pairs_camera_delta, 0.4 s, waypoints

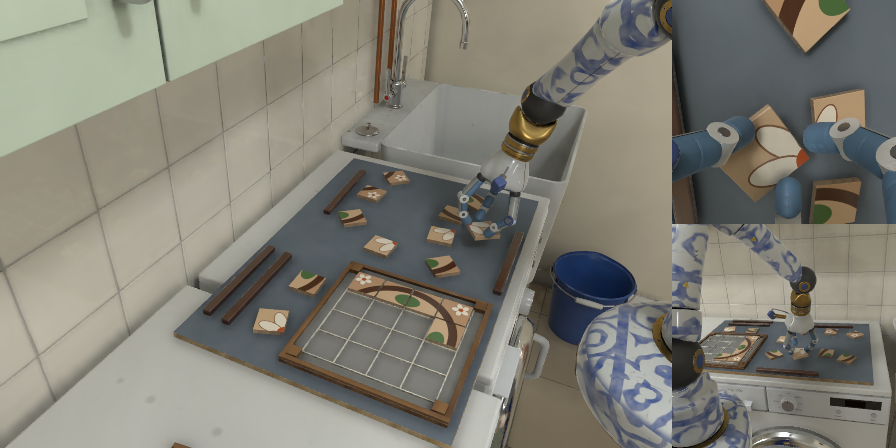R 274 -5 1067, -32 81 49, -54 -58 61, 39, tips 0 -29 146, 19 11 144, -25 18 147. Base. Camera 651, 2 -83 -55

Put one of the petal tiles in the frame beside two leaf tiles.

position x=-67 y=+57 z=-87 rotation rx=-1.3 ry=-20.3 rz=-13.8 grip=-15 thumb thumb_x=+0 thumb_y=+6 thumb_z=-2 index index_x=+0 index_y=+0 index_z=-1 middle middle_x=+6 middle_y=-7 middle_z=-3 | base forward=+0 left=+0 turn_left=+0.0
